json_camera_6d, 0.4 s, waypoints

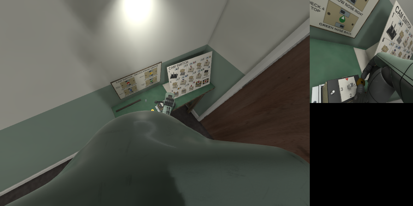R 115 -13 1008, 1 43 91, 27 -87 41, 8, tips 23 36 128, 24 75 130, 8 52 88, -14 48 78. Camera 965, 0 -45 -89
{"arm": {"position": [0.115, -0.013, 1.008], "rotation": [-0.964, -0.237, 0.121, 0.266, -0.874, 0.408], "gripper": 0.008, "thumb": [0.023, 0.036, 0.128], "index": [0.024, 0.075, 0.130], "middle": [0.008, 0.052, 0.088], "ring": [-0.014, 0.048, 0.078]}}

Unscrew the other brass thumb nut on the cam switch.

{"arm": {"position": [0.114, -0.014, 1.009], "rotation": [-0.991, 0.123, -0.059, -0.136, -0.897, 0.420], "gripper": 0.000, "thumb": [0.022, 0.042, 0.126], "index": [0.025, 0.068, 0.128], "middle": [0.008, 0.052, 0.082], "ring": [-0.014, 0.048, 0.073]}}
